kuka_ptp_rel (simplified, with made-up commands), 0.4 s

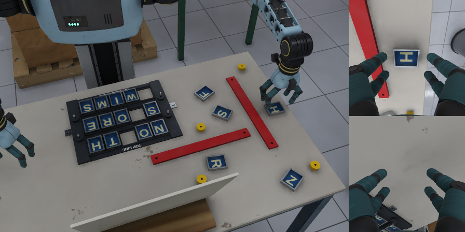R joints 98 60 -107 113 -90 79 -9, 438 -240 78, 0 0 -100, -48 -88 0, 65, tips 19 -41 131, 19 41 131, -19 41 131, -19 -41 131. L joints 106 107 -114 99 84 -82 -89, 315 571 53, 0 0 -100, -14 99 0, 65, tips 19 41 131, 19 -41 131, -19 -41 131, -19 41 131. Torso joints 706. Base. Camera 1016 137 900, -62 8 -78, 13 99 0

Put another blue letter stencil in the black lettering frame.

R: GRIP(65.7)
L: PTP_REL {A1 -1.59, A2 -1.65, A3 -3.51, A4 -1.36, A5 0.33, A6 5.12, A7 0.46}
L: GRIP(66.0)
